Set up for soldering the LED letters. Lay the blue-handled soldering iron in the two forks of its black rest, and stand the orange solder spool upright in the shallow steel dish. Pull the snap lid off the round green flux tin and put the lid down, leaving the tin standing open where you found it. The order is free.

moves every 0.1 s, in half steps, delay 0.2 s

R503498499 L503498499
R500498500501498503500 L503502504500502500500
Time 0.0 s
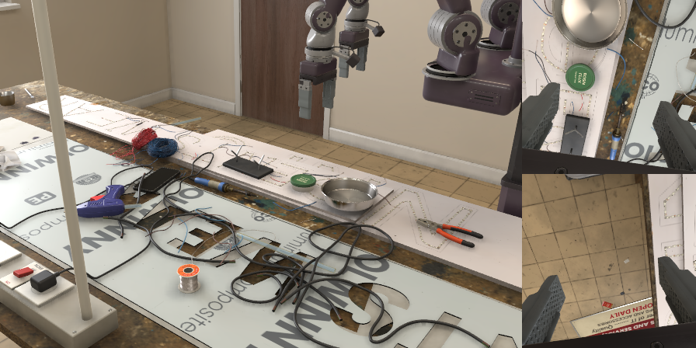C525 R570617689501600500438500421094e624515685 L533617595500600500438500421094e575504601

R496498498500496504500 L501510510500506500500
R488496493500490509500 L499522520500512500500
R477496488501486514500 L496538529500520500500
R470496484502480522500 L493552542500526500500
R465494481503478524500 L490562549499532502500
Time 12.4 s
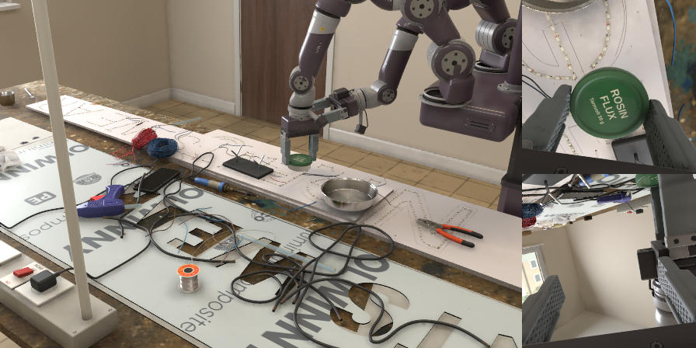C525 R533637640405517473527499404094e617566663 L524657619499600500408499461073e559537615

R481512463493494517500 L450430505500504500500
R481508476497496510500 L462442511500504500500
R484506487 L478452520500506500500
R493500496499498502500 L493468521500506500500
R500498500 L501480519500506500500
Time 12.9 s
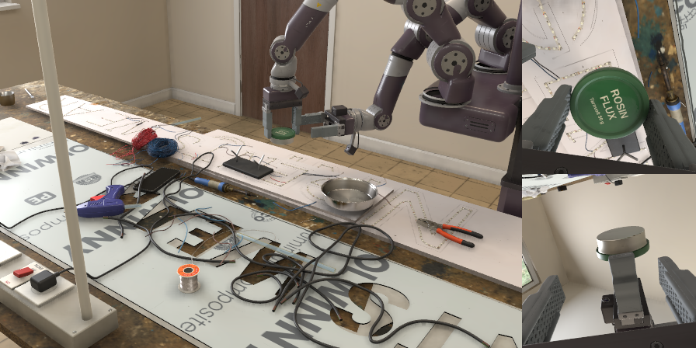C525 R528640629405500467533500405094e614579659 L512639620500600500407500464073e561532615

hold
R503498499 L503496504
hold
hold
R495498497
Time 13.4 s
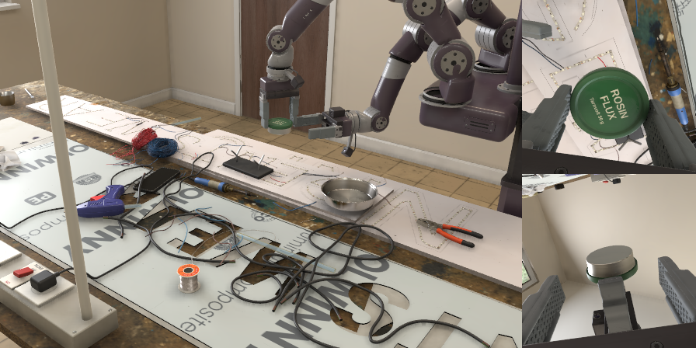C525 R527640629406500467533500406094e614580659 L511636623500600500406500467073e562531616

R483496493
R468496487
R457496484
R447498481
R445496480
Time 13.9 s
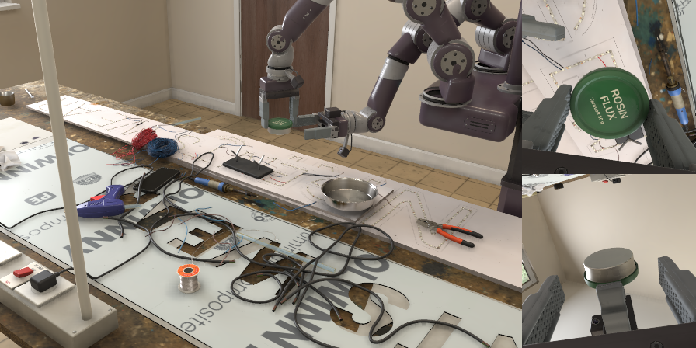C525 R522640627406500467533500406094e612583658 L511636624500600500406500467073e562531616

R454496484
R467496489
R481498492
R491498495
hold
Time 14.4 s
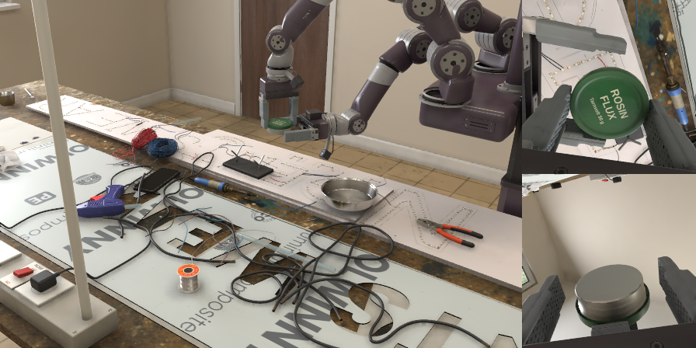C525 R509640623406500467533500406094e608589657 L511636624500600500406500467073e562531616

hold
R504496502500500500460
R502496501500500500460
R503496499500500500460
R503498499500500500460
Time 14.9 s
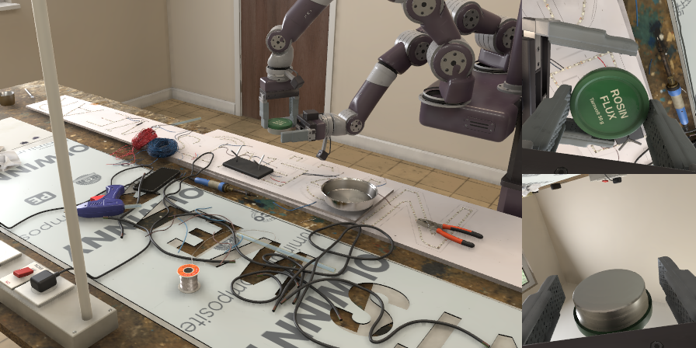C525 R508640623406500467533500406074e608590657 L511636624500600500406500467073e562531616

R504498500500500500490
R504498500500500500490
R503498499500500500490
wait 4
L504494502
L504492502
L504484502
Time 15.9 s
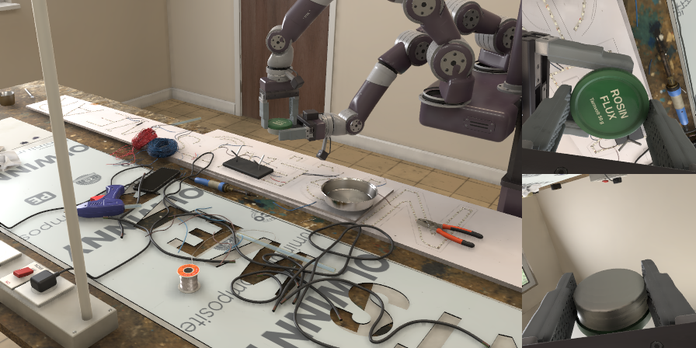C525 R508640622406500467533500406063e608590657 L511636623500600500406500467073e562531616

L504476502
L504472500
R504496502 L503472499
L503474499
L502480501
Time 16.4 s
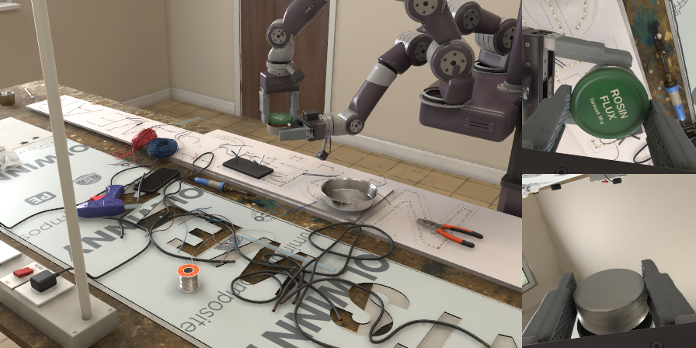C525 R508640622406500467533500406063e608590657 L511631623500600500406500467073e564529615

hold
hold
hold
L500496491
L494496477
L486498458
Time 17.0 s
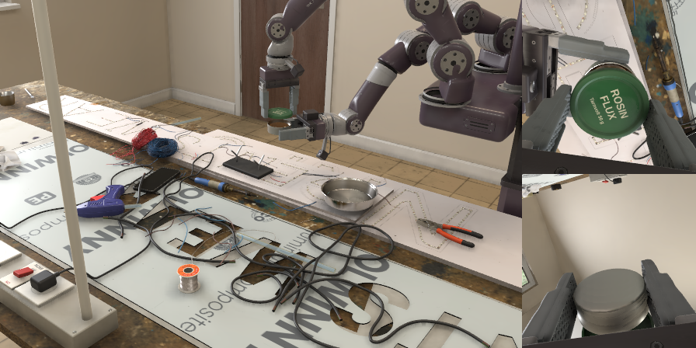C525 R508640622406500467533500406063e608590657 L511628623500600500406500467073e565528615

L476500439
L469502422
L467506410
L465512409
L466522411
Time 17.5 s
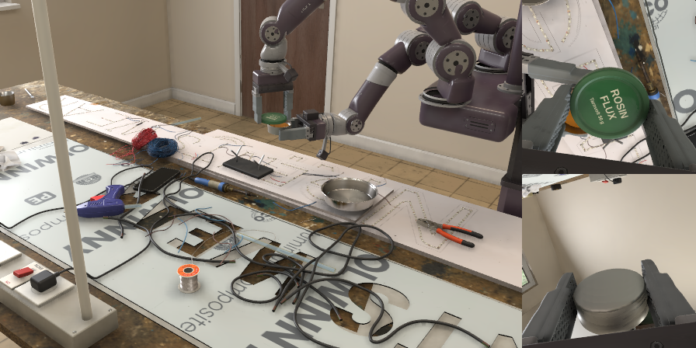C525 R508640622406500467533500406063e608590657 L505629608501600501406501467073e560532606

L468538419
L474556429
L480574444
L485586456
L488594464
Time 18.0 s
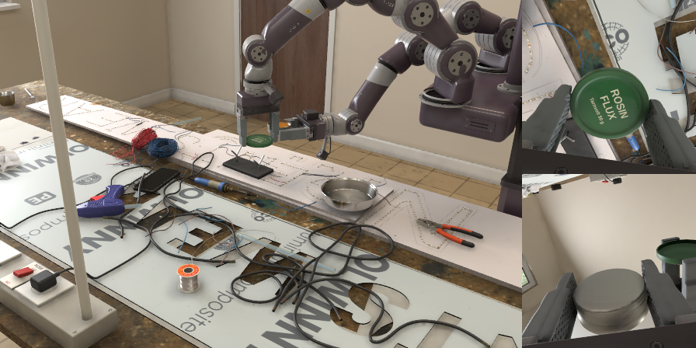C525 R508640622406500467533500406063e608589657 L495642586501600501406501467073e551544596

L489596469
L492598477
L495598484
L498592492
L501584498
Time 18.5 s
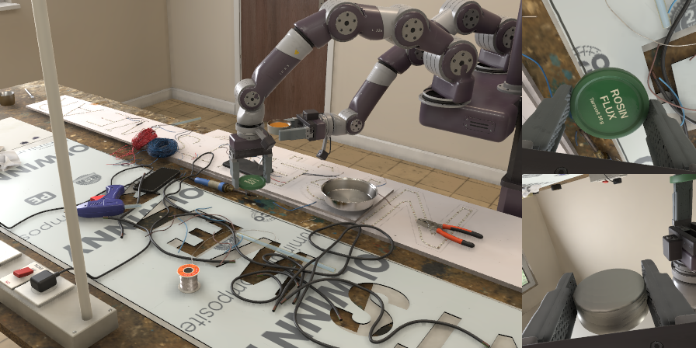C525 R508640622406500467533500406063e608589657 L492667578501600501406501467073e544565590

L504566502
L504546502
L504526502
L504512502
hold
